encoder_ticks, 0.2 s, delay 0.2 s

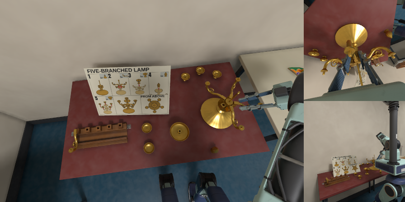R joints 22 64 -41 77 -116 -93 25, 487 -244 163, 13 64 -75, -98 21 1, 32. Torso joints 365. Base. Camera 214 183 814, 43 3 -90, -2 -100 -4
2294,2781,1583,2919,733,992,2329,32,365,0,0,2048

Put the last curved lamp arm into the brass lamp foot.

2299,2752,1571,2909,715,963,2345,32,365,0,0,2048
